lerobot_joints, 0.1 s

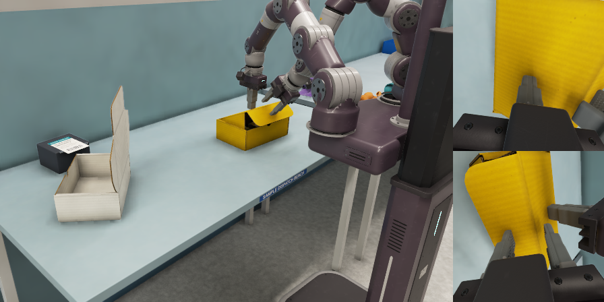R joints -42 13 35 112 -116 27 64, 430 16 148, 64 2 -77, 77 -2 64, 48. L joints -20 54 -10 89 0 46 -68, 521 19 126, 2 -1 -100, -100 -2 -2, 0. Torso joints 703. Base. Camera -487 1075 601, 67 -62 -42, -67 -74 3
{"right_j1.pos": -41.6, "right_j2.pos": 12.7, "right_j3.pos": 35.1, "right_j4.pos": 112.1, "right_j5.pos": -116.2, "right_j6.pos": 27.3, "right_j7.pos": 64.1, "right_grip.pos": 51, "left_j1.pos": -20.4, "left_j2.pos": 53.9, "left_j3.pos": -9.9, "left_j4.pos": 88.9, "left_j5.pos": -0.2, "left_j6.pos": 45.9, "left_j7.pos": -68.4, "left_grip.pos": 0, "t1.pos": 702.9, "forward.pos": 0.0, "left.pos": 0.0, "turn_left.pos": 0.0}

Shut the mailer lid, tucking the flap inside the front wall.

{"right_j1.pos": -40.8, "right_j2.pos": 13.9, "right_j3.pos": 36.6, "right_j4.pos": 110.2, "right_j5.pos": -119.1, "right_j6.pos": 27.7, "right_j7.pos": 64.5, "right_grip.pos": 51, "left_j1.pos": -20.1, "left_j2.pos": 54.7, "left_j3.pos": -9.9, "left_j4.pos": 87.8, "left_j5.pos": -0.8, "left_j6.pos": 45.3, "left_j7.pos": -68.2, "left_grip.pos": 0, "t1.pos": 702.8, "forward.pos": 0.0, "left.pos": 0.0, "turn_left.pos": 0.0}
